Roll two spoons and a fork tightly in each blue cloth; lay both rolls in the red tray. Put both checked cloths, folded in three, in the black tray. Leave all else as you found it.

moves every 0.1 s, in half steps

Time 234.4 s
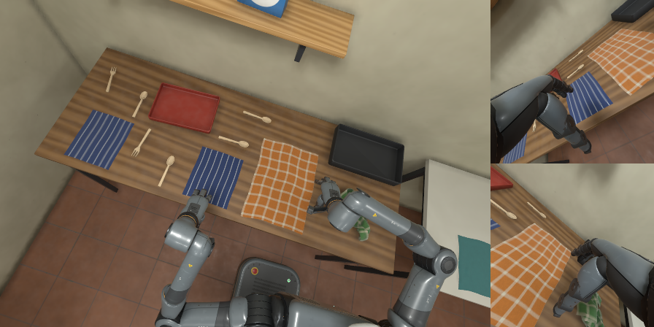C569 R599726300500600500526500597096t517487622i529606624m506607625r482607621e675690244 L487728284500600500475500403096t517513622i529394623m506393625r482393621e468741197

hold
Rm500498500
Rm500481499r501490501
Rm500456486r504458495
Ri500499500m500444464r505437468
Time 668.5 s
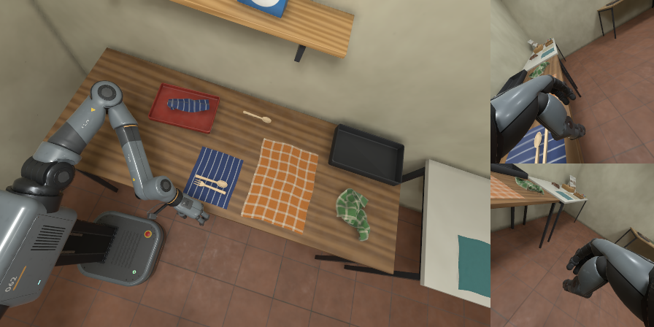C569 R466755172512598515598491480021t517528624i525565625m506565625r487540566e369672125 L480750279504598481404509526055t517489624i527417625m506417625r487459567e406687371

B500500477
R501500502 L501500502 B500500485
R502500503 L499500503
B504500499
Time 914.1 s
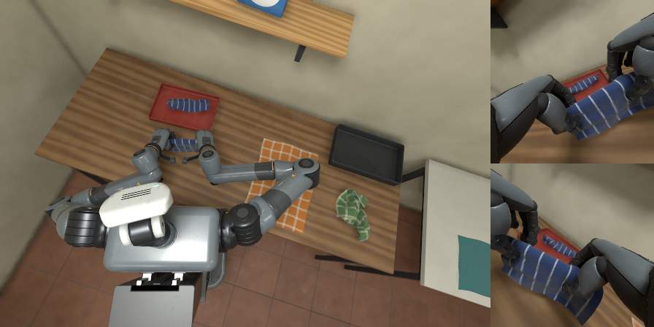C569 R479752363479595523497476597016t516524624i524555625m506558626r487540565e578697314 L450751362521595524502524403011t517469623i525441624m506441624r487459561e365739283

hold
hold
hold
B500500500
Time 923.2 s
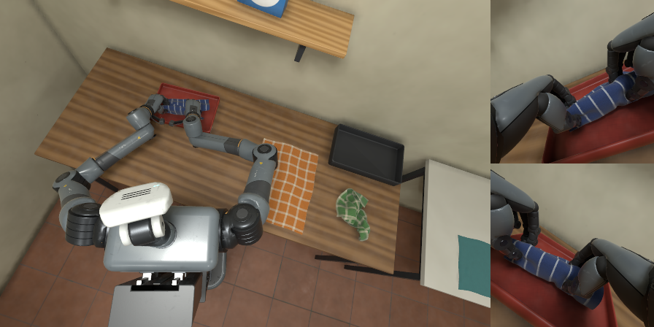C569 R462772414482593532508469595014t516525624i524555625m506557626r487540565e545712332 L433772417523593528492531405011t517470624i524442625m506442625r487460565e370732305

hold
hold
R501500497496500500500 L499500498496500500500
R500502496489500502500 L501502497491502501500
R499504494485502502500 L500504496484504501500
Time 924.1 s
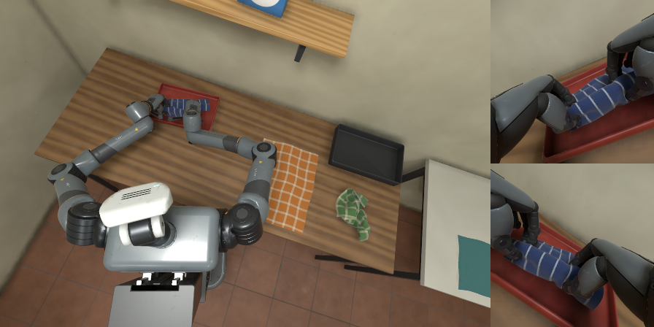C569 R462774412481597517511485598014t516525624i524555625m506557626r487540565e544710333 L433774415523597512489514402011t517470624i524442625m506442625r487460565e369725311

R499504498478502502500e489482509 L500506500479502504500
R499506498479502504500 L501506502479502504500
R500508500479502504500 L502508503478502502500
R501506502478500502500 L500508504478502502500
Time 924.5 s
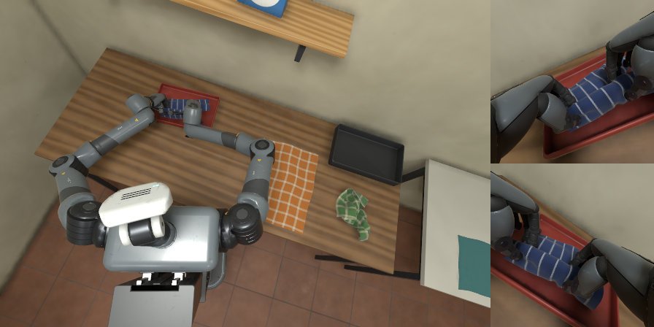C569 R462776411478598499513504599014t516525624i524555625m506557626r487540565e541707335 L433776415520598494487496401011t517470624i524442625m506442625r487460565e372720317

R502506503478500502500 L500506504479502504500
R499506503478502502500 L501506502479502504500
R499506503478500502500 L500506504479500504500
R500504504479500504500 L501504506479500504500
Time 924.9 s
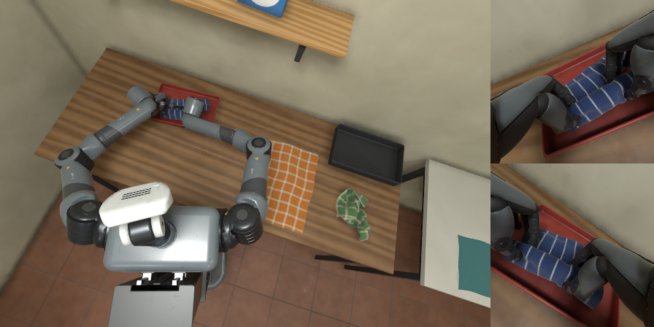C569 R462777411477596485514518597014t516525624i524555625m506557626r487540565e537706336 L433777415518596480486482403011t517470624i524442625m506442625r487460565e377717323

R502504503480500503500 L501504506479500504500
R503506505482500502500 L502506503480500503500
R500504504485500502500 L501506502483500503500
R499502503488500500500 L501504502488500503500
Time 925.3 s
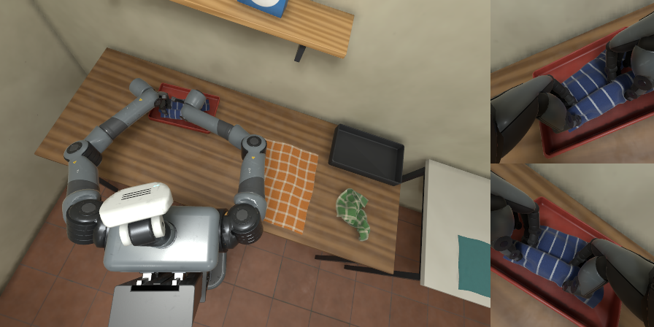C569 R462778411474592470513534593014t516525624i524555625m506557626r487540565e533705337 L433778416516592464487466407011t517470624i524442625m506442625r487460565e384715328

R500502500491500501500 L501502502492500503500
hold
hold
hold
hold
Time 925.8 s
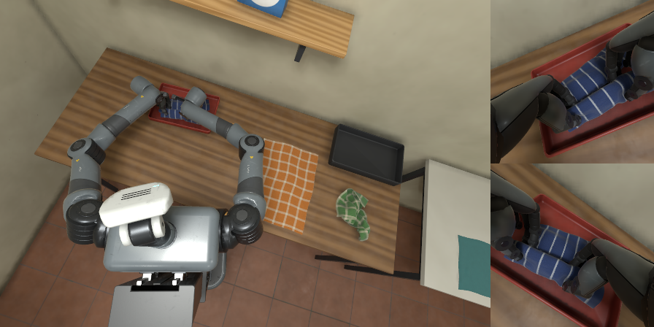C569 R462778411474591467513537592014t516525624i524555625m506557626r487540565e531705337 L433778416515591461488463408011t517470624i524443625m506442625r487460565e386714330

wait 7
L501502497
R498500497 L500502496
R499502494 L497502492
R499502491e508492502 L498502489
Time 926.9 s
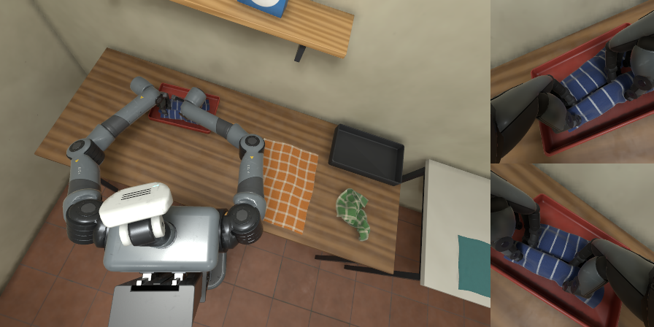C569 R462778411474591467513537592014t516525624i524554625m506557626r487540565e532705337 L433778415515591461488463408011t517470624i524443625m506442625r487460565e385714329

R498502489e508494502 L498504489
R498502489 L496504490
R497502492 L497504492
hold
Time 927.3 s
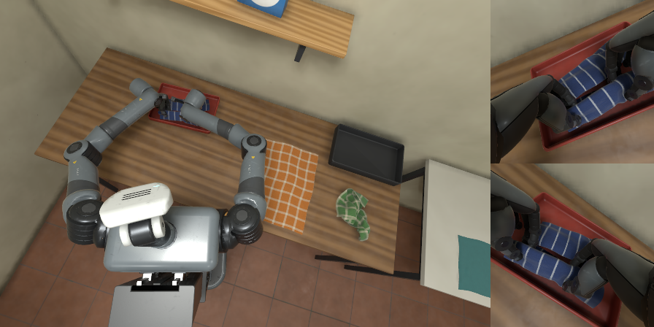C569 R461778409474591467513537592014t516525624i524554625m506557625r487540565e533704338 L432778413515591461488463408011t517470624i524443625m506442625r487460565e383715328

R499502498
hold
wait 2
R499502503503500498500r500500501 L500504500503500498500
R499504503506500499500t501501500i501506501m500504500 L499504503506500499500t500502500i500495500m500494500r500500501
